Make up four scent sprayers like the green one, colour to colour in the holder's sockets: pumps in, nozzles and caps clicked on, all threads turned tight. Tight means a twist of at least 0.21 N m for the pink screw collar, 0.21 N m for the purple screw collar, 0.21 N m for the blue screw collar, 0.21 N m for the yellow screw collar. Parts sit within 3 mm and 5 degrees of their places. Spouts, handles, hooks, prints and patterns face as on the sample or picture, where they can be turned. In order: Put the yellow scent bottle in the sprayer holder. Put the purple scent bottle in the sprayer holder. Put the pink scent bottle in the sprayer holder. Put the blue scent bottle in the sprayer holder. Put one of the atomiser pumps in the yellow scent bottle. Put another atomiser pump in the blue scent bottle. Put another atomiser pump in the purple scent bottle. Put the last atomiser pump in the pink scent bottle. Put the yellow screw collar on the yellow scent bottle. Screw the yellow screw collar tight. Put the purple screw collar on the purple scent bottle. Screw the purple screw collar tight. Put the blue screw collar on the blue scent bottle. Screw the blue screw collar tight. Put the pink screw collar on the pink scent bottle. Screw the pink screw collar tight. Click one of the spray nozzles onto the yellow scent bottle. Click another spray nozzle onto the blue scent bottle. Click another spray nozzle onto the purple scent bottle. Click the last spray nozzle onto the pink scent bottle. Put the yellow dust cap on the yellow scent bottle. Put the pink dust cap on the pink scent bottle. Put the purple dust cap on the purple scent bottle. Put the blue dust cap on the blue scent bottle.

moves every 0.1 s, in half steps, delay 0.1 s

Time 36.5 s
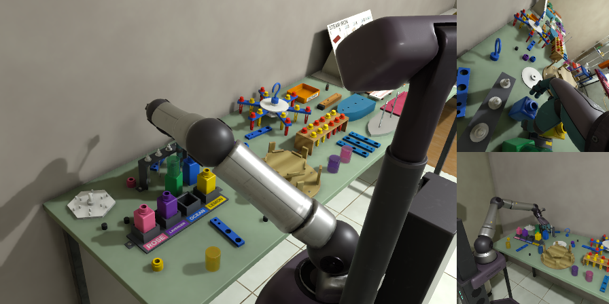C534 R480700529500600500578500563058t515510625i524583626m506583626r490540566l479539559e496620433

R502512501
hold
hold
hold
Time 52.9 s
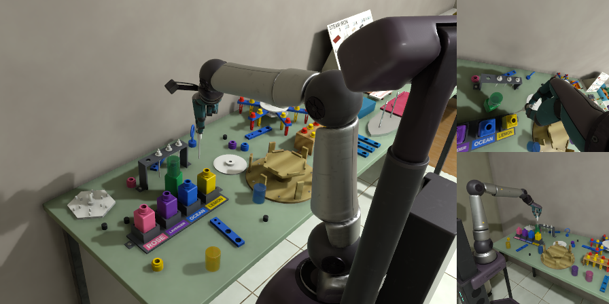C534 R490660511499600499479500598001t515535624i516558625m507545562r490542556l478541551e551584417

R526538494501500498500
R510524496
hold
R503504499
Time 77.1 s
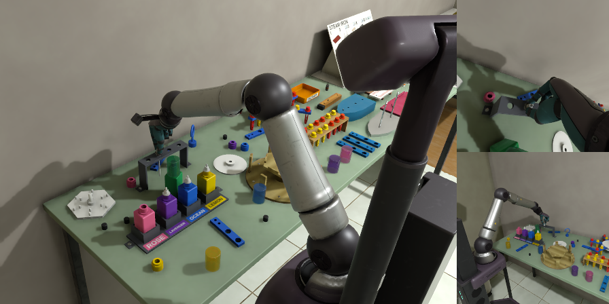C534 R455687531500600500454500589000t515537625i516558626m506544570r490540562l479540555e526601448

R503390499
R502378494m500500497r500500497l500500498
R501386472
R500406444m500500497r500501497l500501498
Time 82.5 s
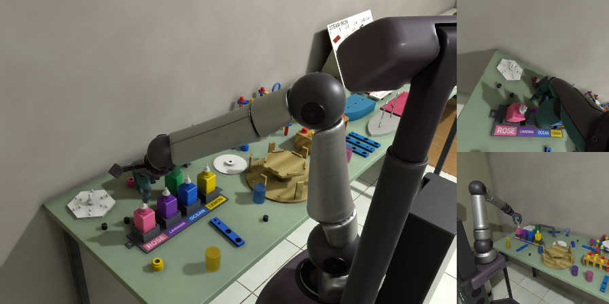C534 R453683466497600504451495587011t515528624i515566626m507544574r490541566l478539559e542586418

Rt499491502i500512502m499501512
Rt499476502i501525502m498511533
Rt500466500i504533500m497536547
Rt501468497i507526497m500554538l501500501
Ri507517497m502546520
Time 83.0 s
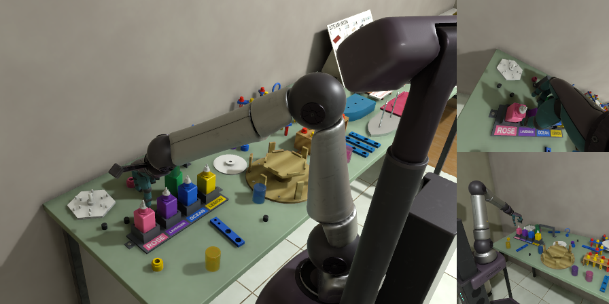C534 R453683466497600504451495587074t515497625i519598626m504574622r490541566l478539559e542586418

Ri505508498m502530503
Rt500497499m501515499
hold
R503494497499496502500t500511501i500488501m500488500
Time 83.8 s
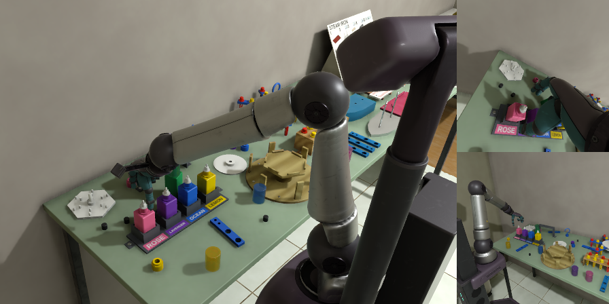C534 R454682464497600503444496582074t515503624i523592626m506592625r490541566l479539560e547585418

R527490446496430498500t500514500i500489500m500488500
R527492446498426499500i500488500m500490500e559492509
R527496446498426499500t500502500i500498500m500498500l500500499e551494513
R524502447499426497500t500501500i500496500m500496500l500499500e541496515
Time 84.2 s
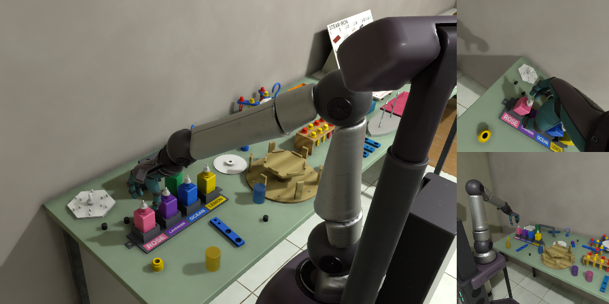C534 R458681455498600500414498551045t515517624i523577625m506577625r490541566l479539560e556584419

R524506447501428498500i500499500m500499500e531498515
R523520445499426497500m500498500e519502527
R525544441498420499500t500503500m500499500e506506554
R525572441498420499500t500502500i500498500l500501500e490514587
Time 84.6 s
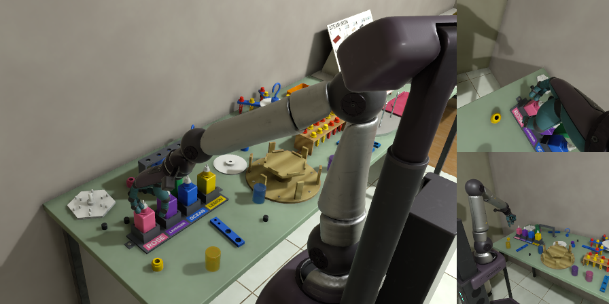C534 R462682447500600500402500518044t515517624i523577625m506576625r490541566l479538560e560584422

R521596450498432499500t500503500m500498500l500501499
R517608464498452499500t499500500m500499500l500501500
R511604479500472500500
R507588488500484500500t500499500
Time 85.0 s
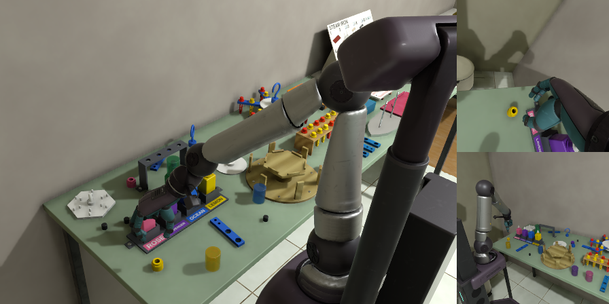C534 R465700439501600499402501482040t515519624i523575625m506574625r490541566l479540560e555588440

R505566493
R503544497
R503524499
R503510499
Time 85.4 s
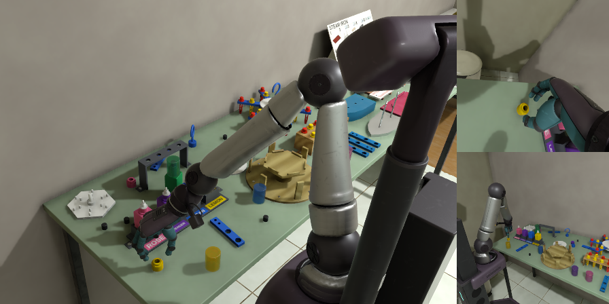C534 R465709438501600499402501478041t515519624i523575625m506574625r490541566l479540560e550592449

hold
hold
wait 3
R503506499
R501516498501500503500
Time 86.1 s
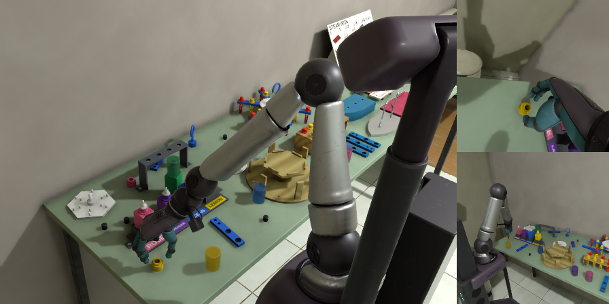C534 R465709438501600500402501478041t515519624i523575625m506574625r490541566l479540560e550592450

R501528498
R501534498
R503532499
R503524499
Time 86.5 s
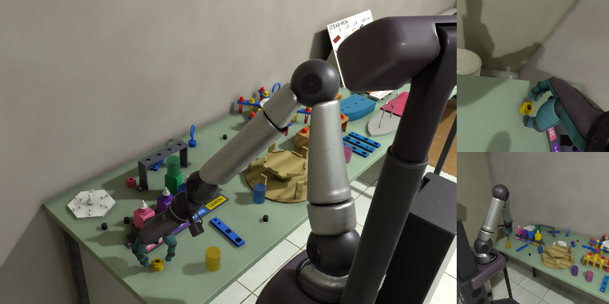C534 R465714438500600500402500478041t515519624i523575625m506574625r490541566l479540560e547595454

hold
hold
hold
hold
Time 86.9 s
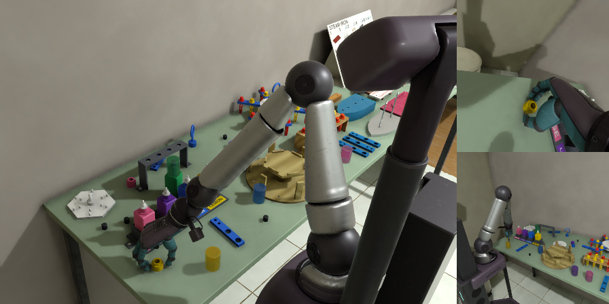C534 R465716438500600500402500478041t515519624i523575625m506574625r490541566l479540560e546596456

Rt500505500i500495500m500495500
hold
Rt500505500m500495500
Rt500505500i500495500m500495500
Rt500504500i500495500m500495500
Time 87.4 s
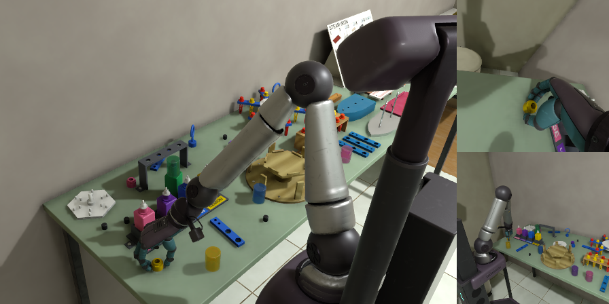C534 R465716438500600500402500478028t515525625i523568625m506568625r490541566l479540560e546596456

Rt500504500m500495500
Rt499500500i500495500m500498500
Rt500501500i501500500
Rt500508498i500498499m500497498l500500499
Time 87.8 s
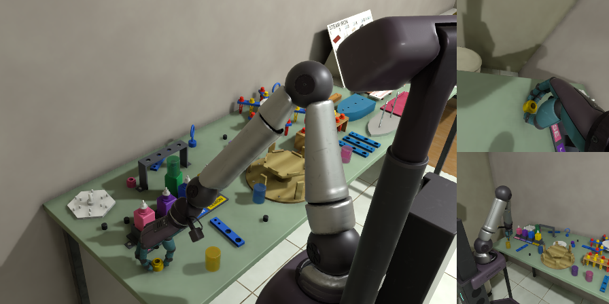C534 R465716438500600500402500478026t515525625i524565626m506566626r490541566l479540560e546596456

Rt502516496i499496498m500494497r500500497l500500497
R502496501t502519495i499492498m500492497l501500497
R502484501i499492498r500500497
R502466501r500500497l501501498
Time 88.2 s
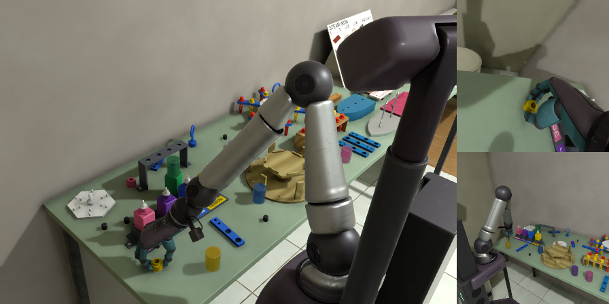C534 R465716438500600500402500478022t516528624i524565625m506565625r490541563l479540557e547596455

R505438504500498500500m500491497l501500498
R506410511500496500500r500500497l500500498
R513382527500488500500r500500497l500500498
R520366545500480500500
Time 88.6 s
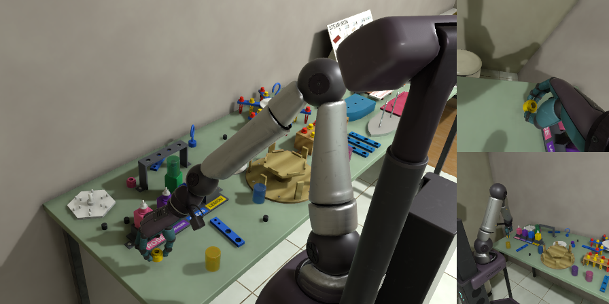C534 R465703440500600500403500476022t516528624i524565625m506565625r490540560l479540554e555590447

R531366571500466500500r500501497l500501498e574478453
R540380597498456499500e557492487
R550404620498444499500
R555428638498436499500r499501499l500501498
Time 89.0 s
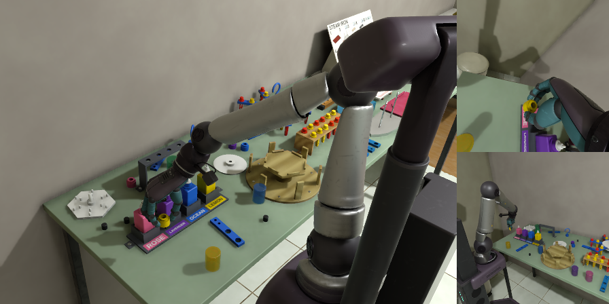C534 R471683453500600500410500456022t516528624i524565625m506565625r490541557l479541552e565588442

R563456652498430499500
R564476659498428499500
R566494659500428500500i498492498r500501499
R566502659500428500500
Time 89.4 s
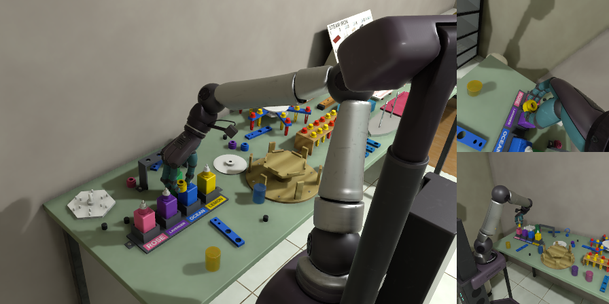C534 R481677481499600500438500422022t516528624i524565625m506565625r490542556l478542551e568597460

R564508652500430500500
R558512641499434497500
R550516620499444497500
R540520597501454498500
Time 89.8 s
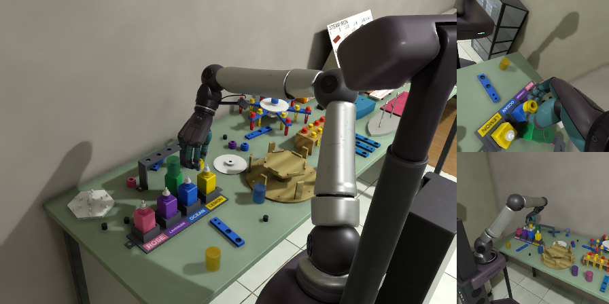C534 R490678501499600499466499406022t516528624i523565625m506565625r490543556l478542551e565610477

R527526565501468498500
R515528537
R506522516
hold
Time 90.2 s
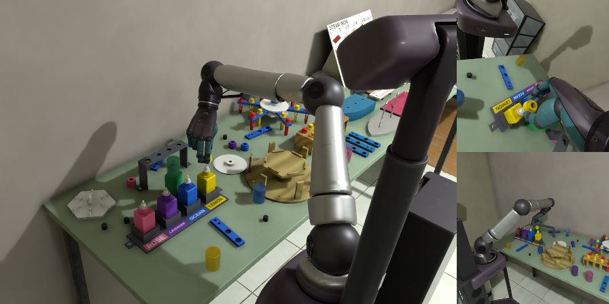C534 R493682510500600499479499402022t516528624i523565625m506565625r490543556l478542551e562617482

R502504501
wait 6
R499498497
hold
hold
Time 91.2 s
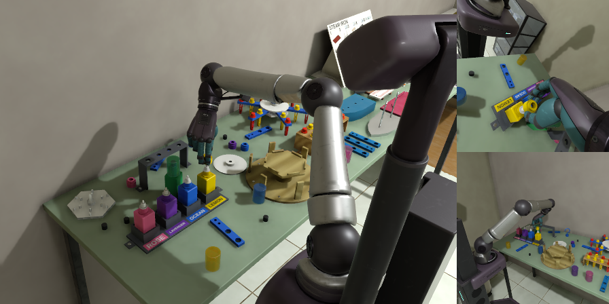C534 R493682510500600499479500402022t516528624i523565625m506565625r490543556l478542551e561617483

hold
hold
R501506498
R501514498502498501500
R501528498
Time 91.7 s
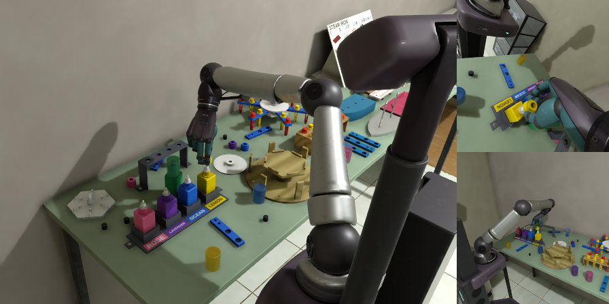C534 R493683510500600500479500402022t516528624i523565625m506565625r490543556l478542551e561617483

R501536498
R503540499
R503536497
R502526496
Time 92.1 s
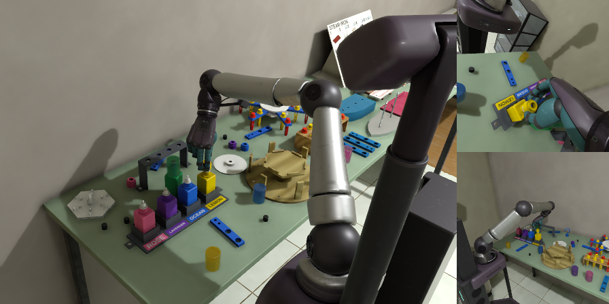C534 R493689510500600500480500402022t516528624i523565625m506565625r490543556l478542551e562619484

R502518496
hold
hold
hold
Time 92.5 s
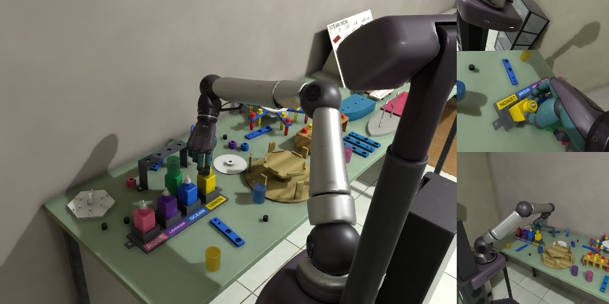C534 R493692510500600500480500402022t516528624i523565625m506565625r490543556l478542551e562619484

R501500498500514500500
R500502496500530500500
R500502496500556500500
R500502496500578500500
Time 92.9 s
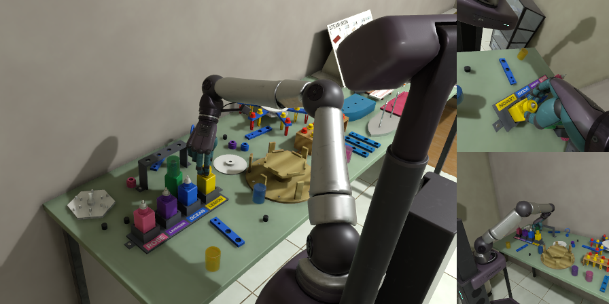C534 R493692509500600500467500406022t515528624i523565625m506565625r490543556l478542551e564618483

R501502498500598500500
R501502498500612500500
R501502498500618500500
R501502498502620501500
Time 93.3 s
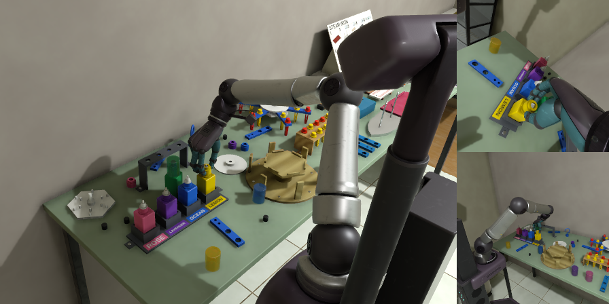C534 R493692509501600500421501439022t515528624i523565625m506565625r490543556l478542551e573608474

R501502498502620501500
R501502498502620501500
R503502499502622501500
R503502499502620501500
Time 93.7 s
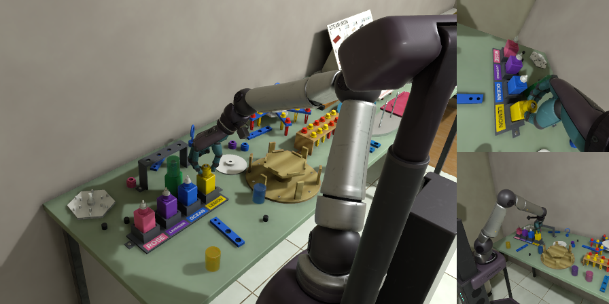C534 R493692509501600500400501500022t515528624i523565625m506565625r490543556l478542551e573596459

R503504499502612501500
R503504499502602501500
R503502499501592503500
R501502498501582503500e431478426
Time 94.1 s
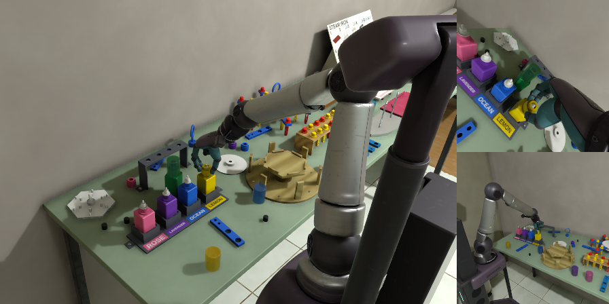C534 R493692509501600500417501556022t515528624i523565625m506565625r490543556l478542551e563588443

R501502498502574501500
R501502498500570500500e435492443
R501502498500570500500e436496450
R501502498500570500500
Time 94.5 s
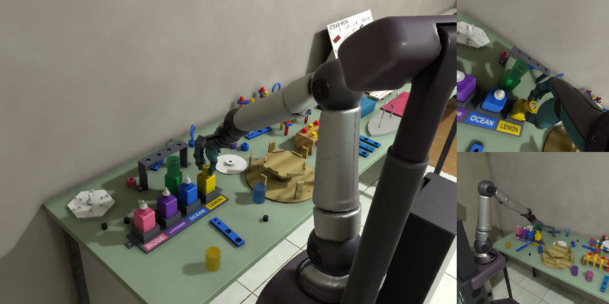C534 R493692509500600499450501587022t515528624i523565625m506565625r490543556l478542551e553586433

R500502500503570499500
R500502500503578499500
R502502501503592499500e429514473
R502502501501606498500
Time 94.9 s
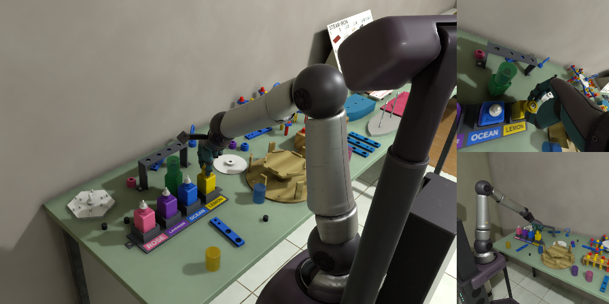C534 R493692509500600499493501600022t515528624i523565625m506565625r490543556l478542551e543587427

R502502501501616498500
R500502500501620498500
R501502498503620499500
R501502498501620498500
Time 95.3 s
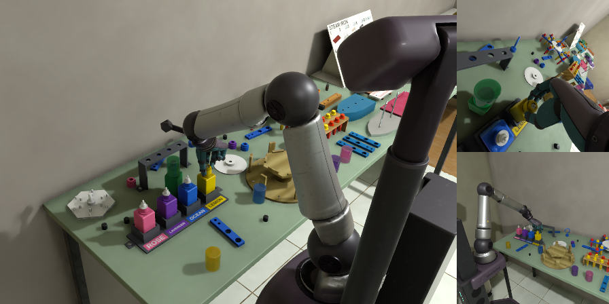C534 R493692509499600500555501584022t515528624i523565625m506565625r490543556l478542551e529592427

R501502498501620498500
R501502498499620497500
R501502498499620497500
R502502496498612499500
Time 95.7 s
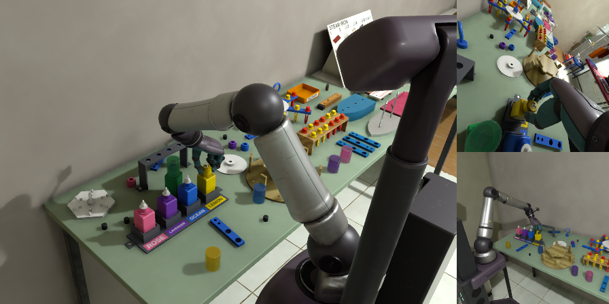C534 R493692509500600500592500539022t515528624i523565625m506565625r490543556l478542551e515601432

R502502496500598500500
R501502498500574500500t504517495m500492497
R501502498498544499500
hold
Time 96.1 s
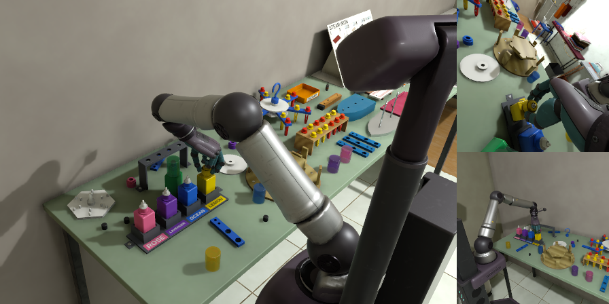C534 R493692509500600501600500495022t516528624i523565625m506565625r490543556l478542551e509608438

hold
hold
hold
R501500498500498500500t501509498i500495499m500496499
Rt500501500i500499500m500499500
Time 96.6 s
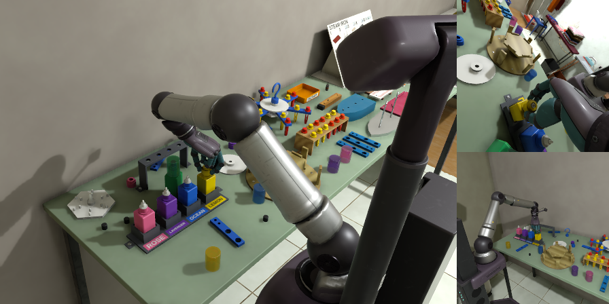C534 R493692509500600500600500492022t516528624i523565625m506565625r490543556l478542551e509609439

R501500498500496500500t500498500i500502500m500502500
R501502498499496502500t500496500i499504500m500504500
R501502498499486502500t500494500i499507500m500507500r500499502l500499501
R502500501500472500500i500507500m500507500r500499504l500498504
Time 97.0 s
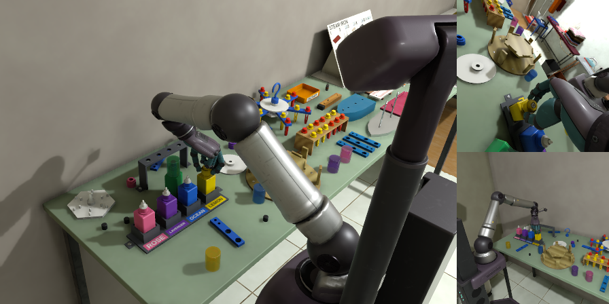C534 R493693509500600500600500495031t516524625i523569626m506569625r490542556l478542551e509608439

R502498501500446500500t499497500i501504500m500504500l500499503
R503498499500422500500r500499506l501499506
R503498499500402500500i500499500l501500503
R503498499500390500500r500499505l500500503e567440454
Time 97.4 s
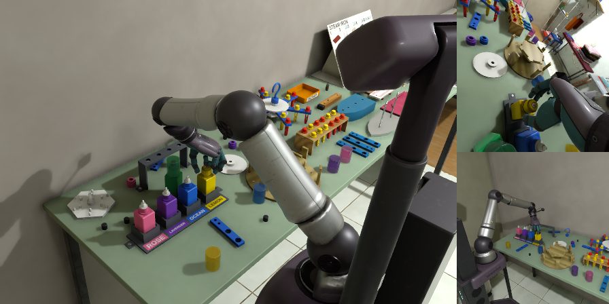C534 R493693509500600499595500531038t515521625i524573626m506573625r490541563l479540557e513603433

R503498499500384500500r500499503l500500502
R501500498500382500500r500500502
R501500498502382501500r500500501
R501500498502382501500l500500501
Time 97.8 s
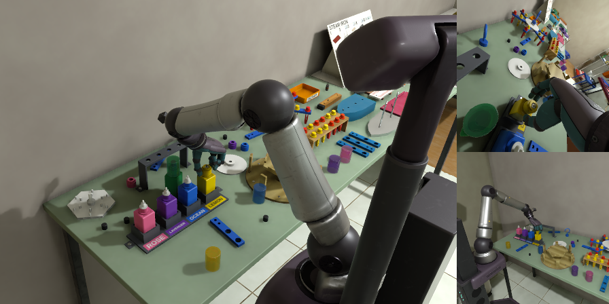C534 R493693509500600499549500587037t515521625i523573626m506573625r490540566l478540558e526593427

R501498498501382503500
R501498498499384502500
R503498499499394502500l501499501
R503498499502406501500
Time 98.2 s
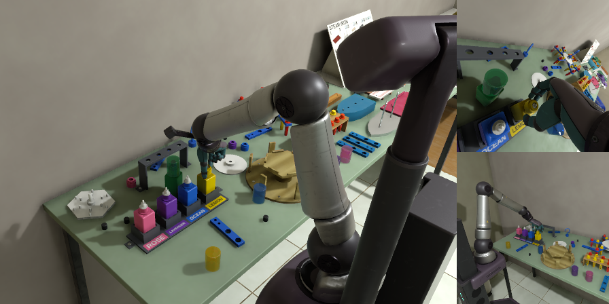C534 R492693509501600499495501600037t515521625i523573626m506573625r490540566l478540559e540588426

R502498501501416503500
R504496502501422503500
R504496502502428501500
R504496502502430501500e568502550
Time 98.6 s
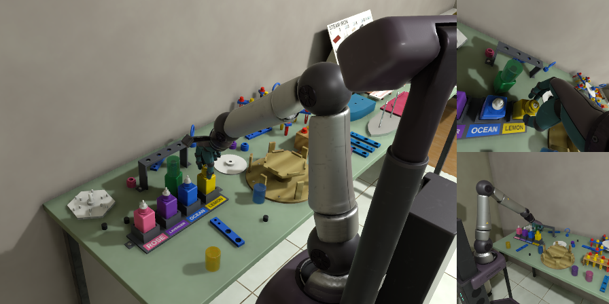C534 R492693509501600499451501587037t515521625i523573626m506573625r490540566l479539560e551586432

R502496501502430501500
R502498501499428502500e570512561
R502496501501426503500
R500498500499418502500
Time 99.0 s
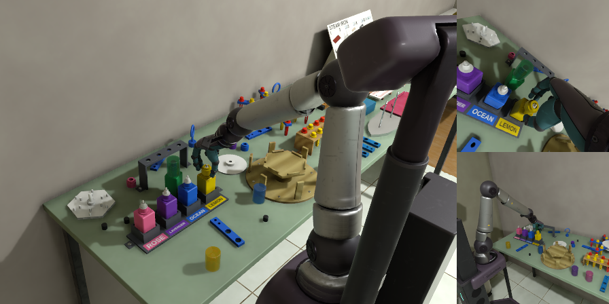C534 R493693509501600500419501558037t515521625i523573626m506573625r490540566l479539560e562588441

R500496500501404503500
R502496501499392502500
R502494501498384504500
R504496500498382504500
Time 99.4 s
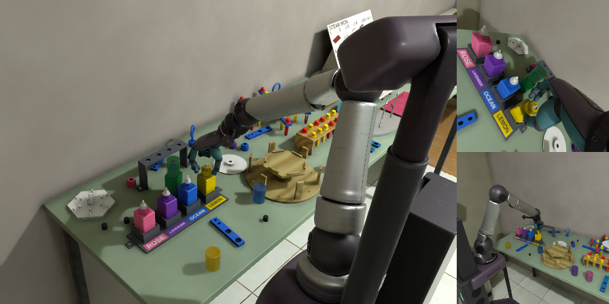C534 R492693509501600500401501511037t515521625i523573626m506573625r490540566l479539560e574595457

R504498500499380502500
R504500500499380502500
R503500499500380500500
R503500499500382500500
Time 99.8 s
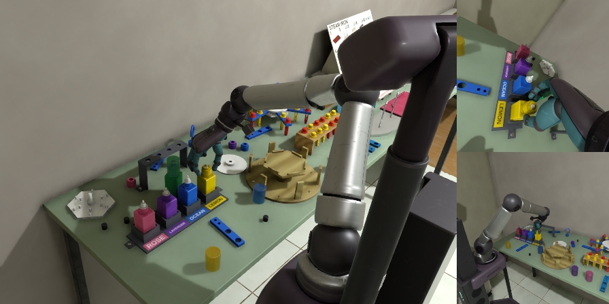C534 R493692509500600500420500440037t515521625i523573626m506573625r490540566l479539560e576608474

R503500499500382500500
R503500499500390500500
R503500499498404499500
R501500498499428497500
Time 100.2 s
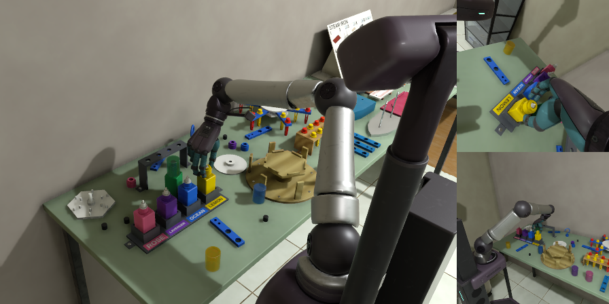C534 R493693509499600500462500407037t515521625i523573626m506573625r490540566l479539560e567619484

R502500496499458497500
hold
R501498498500494500500
R501498498
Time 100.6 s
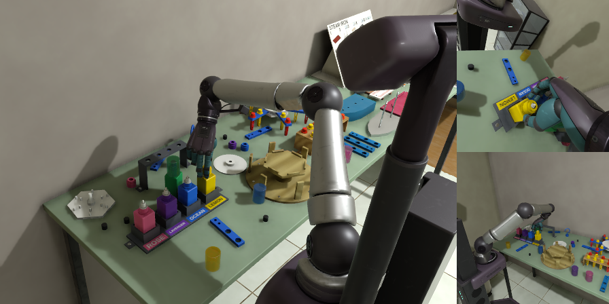C534 R493693509500600500480500402037t515521625i523573626m506573625r490540566l479539560e563621486

hold
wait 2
R503498499500502500500t500505500i500495500m500495500
R503498499500504500500
Rt500505500i500494500m500495500
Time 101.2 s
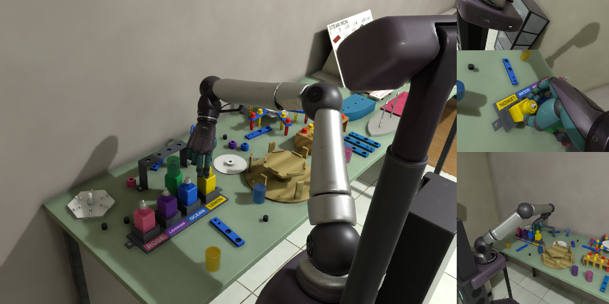C534 R493693509500600500479500402030t515524625i523569626m506570625r490540566l479539560e563621486

Rt500505500i500494500m500495500
Rt500505500i500494500m500495500
R501498498500502500500t500499500i500499500m500495500
R501498498501512498500t500502499i500498499m500499499
